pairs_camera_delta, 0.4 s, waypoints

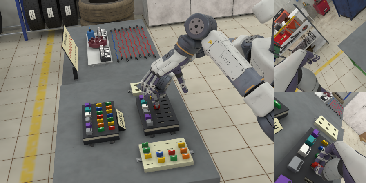R 97 66 1911, 8 86 51, -17 -49 86, 4, tips 15 38 124, 24 57 125, 6 57 125, -10 43 56, -22 42 51. L 84 -2 1129, 8 87 49, 100 -9 -2, 96, tips 15 12 123, 21 -106 124, 4 -106 125, -13 -107 122, -28 -104 102. Base. Camera 1922, -8 -87 -49

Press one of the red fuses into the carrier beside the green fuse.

R: position x=+1 y=+6 z=+3 rotation rx=+0.0 ry=-0.1 rz=+0.0 grip=-4 thumb thumb_x=+1 thumb_y=+15 thumb_z=-5 index index_x=-2 index_y=-6 index_z=-2 middle middle_x=+0 middle_y=-7 middle_z=-4 ring ring_x=+0 ring_y=+0 ring_z=+0 little little_x=+0 little_y=+0 little_z=+0 | base forward=+0 left=+0 turn_left=+0.0
